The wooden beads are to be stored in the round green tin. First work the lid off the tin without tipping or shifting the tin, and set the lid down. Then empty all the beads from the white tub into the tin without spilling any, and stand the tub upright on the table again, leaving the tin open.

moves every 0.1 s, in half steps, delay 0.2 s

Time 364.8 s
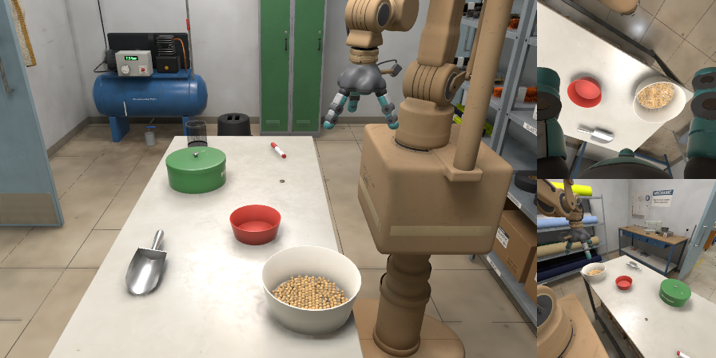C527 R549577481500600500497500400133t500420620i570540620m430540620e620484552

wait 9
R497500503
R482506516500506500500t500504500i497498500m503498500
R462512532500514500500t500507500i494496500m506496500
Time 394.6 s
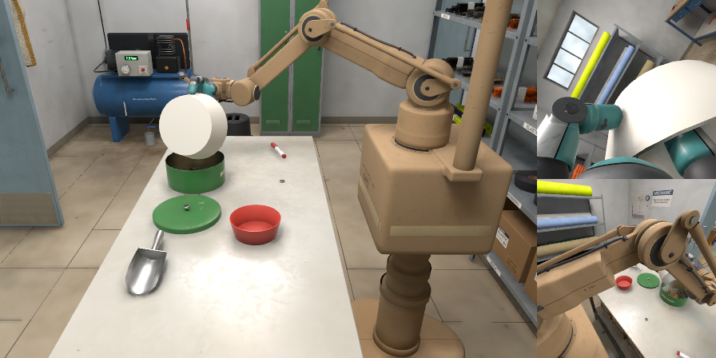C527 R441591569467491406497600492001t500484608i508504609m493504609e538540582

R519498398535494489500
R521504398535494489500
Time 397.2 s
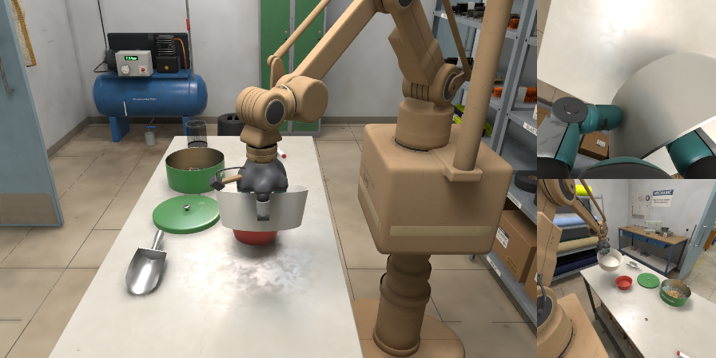C527 R496615434500600501497499600001t500485608i508504609m493504609e565513499

R560564436530492503500
R561566440526492504500
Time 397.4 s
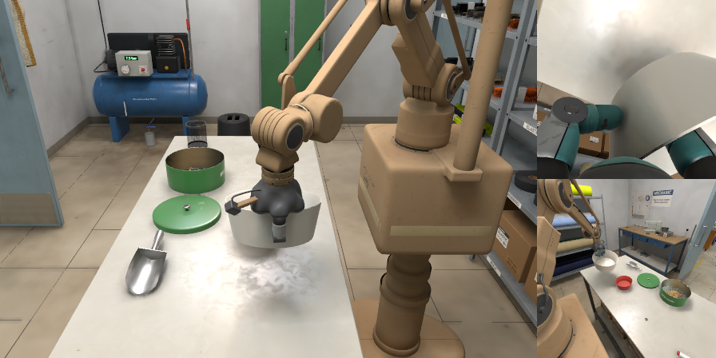C527 R503621427499599513494487599001t500485608i508504609m493504609e566519491

R560566442518492502500
R561564440510492500500
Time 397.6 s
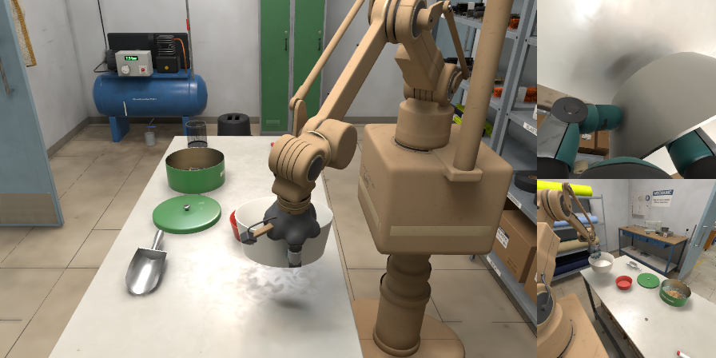C527 R510628420498597524491476597001t500485608i508504609m493504609e567527483

R548566451506492501500
R529574472
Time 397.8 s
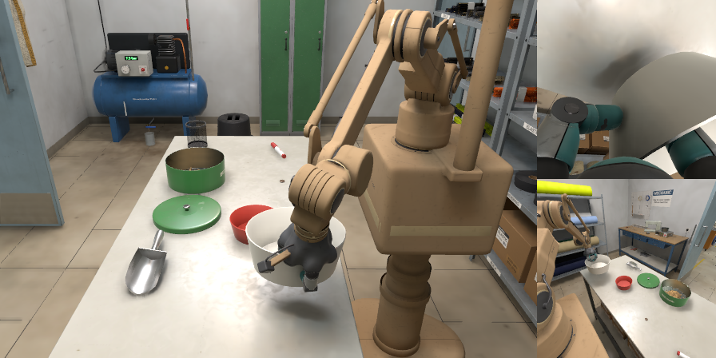C527 R516635413496595531488469594001t500485608i508504609m493504609e569536476

R511570488
R502550498
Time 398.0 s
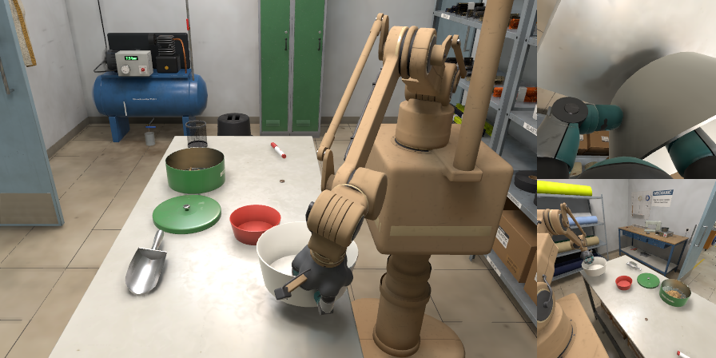C527 R522643408494594533485467593001t500485608i508504609m493504609e571543471

R502532500m514492481
R502522500
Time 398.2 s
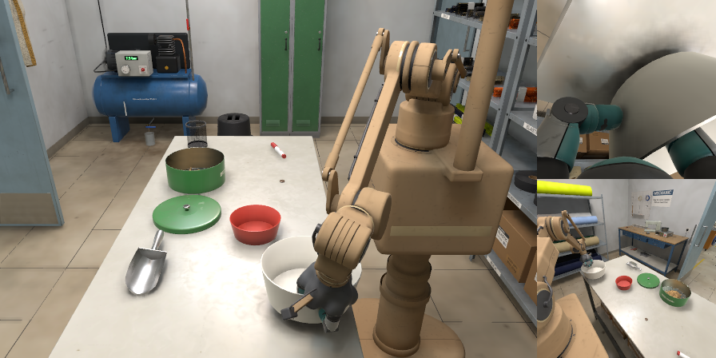C527 R523651406494594533485467593001t500485608i508504609m493504609e571549469

R500516500
hold
